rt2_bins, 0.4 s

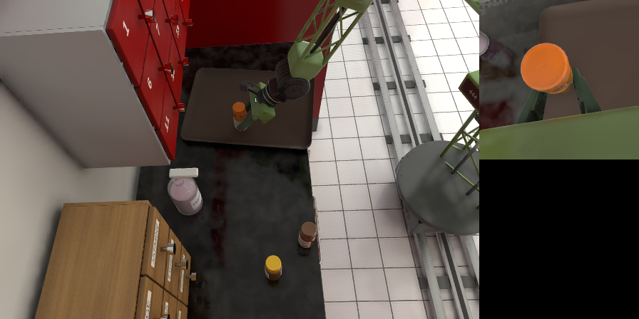R 945 -205 56, 66 -15 -73, -22 -97 0, 42. Camera 1078 486 1030, -8 -50 -86, -95 30 -8

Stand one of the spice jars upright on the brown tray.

0 138 112 110 129 128 125 177
